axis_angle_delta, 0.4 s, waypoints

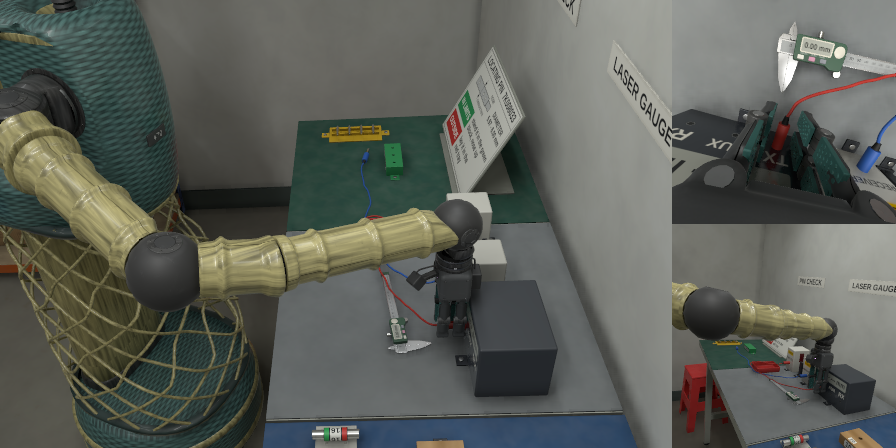R 888 -97 51, 0 -1 -100, -40 92 -1, 30. Camera 1096 -981 994, -35 71 -62, 91 40 -5

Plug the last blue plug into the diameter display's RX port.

position: -1.3 0.5 3.0; rotation: 0.38 -0.62 -0.68 0.6
